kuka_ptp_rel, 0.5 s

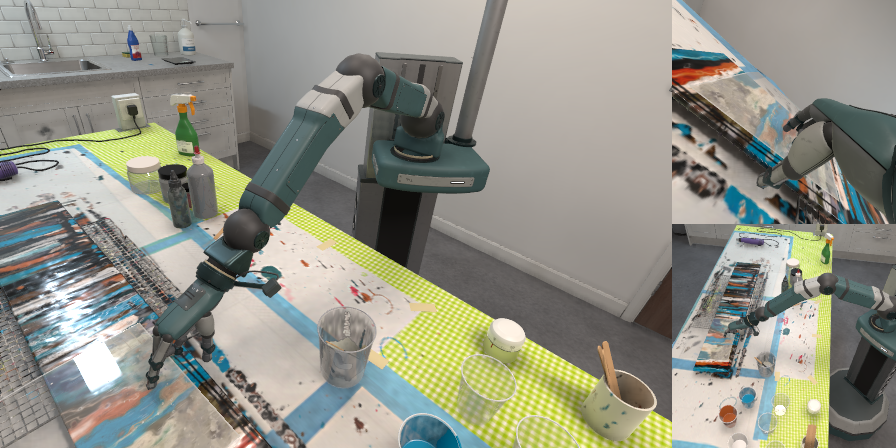R joints 39 62 69 -3 3, 673 -473 46, 22 -13 -97, 72 -64 25, 53, tips 15 0 125, 15 93 126, 6 44 74. Torso joints 671. Camera 1047 -266 561, -84 5 -53, 2 100 6

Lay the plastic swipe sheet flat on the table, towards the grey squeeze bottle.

PTP_REL {A1 0.00, A2 0.79, A3 0.69, A4 -1.16, A5 -0.10}
GRIP(39.2)
SET_thumb({thumb_x 0.1, thumb_y 3.6, thumb_z -0.5})
SET_index({index_x -0.1, index_y -4.8, index_z 0.2})
SET_middle({middle_x -0.3, middle_y 0.0, middle_z -0.3})
